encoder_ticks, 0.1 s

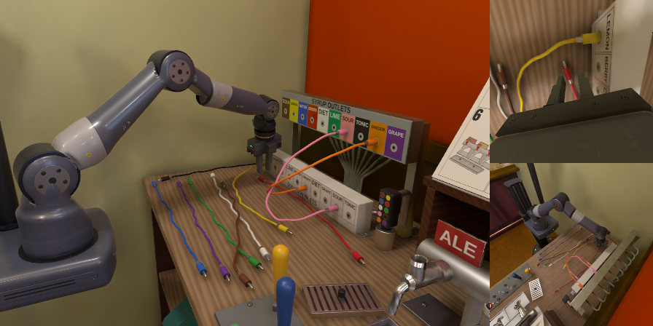R joints -14 61 45 11 65 -91, 686 196 932, 11 20 -97, 97 18 14, 26. Torso joints 518. Base. Camera 164 -813 1335, 38 86 -32, 91 -41 0
1889,2747,2559,2172,2790,1010,26,518,0,0,2048

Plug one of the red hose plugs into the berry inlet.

1889,2747,2568,2173,2782,1003,21,518,0,0,2048
